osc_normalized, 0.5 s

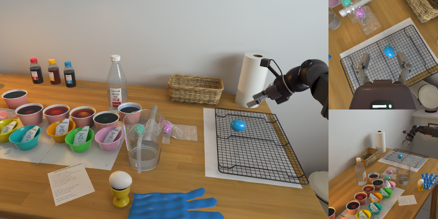R 722 121 165, 31 65 -69, 90 -43 -1, 60. Camera -33 337 520, 87 9 -49, 13 -99 5

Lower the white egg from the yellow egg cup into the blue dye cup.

[0.003, 0.004, 0.188, 0.000, 0.000, 0.000, -0.71]
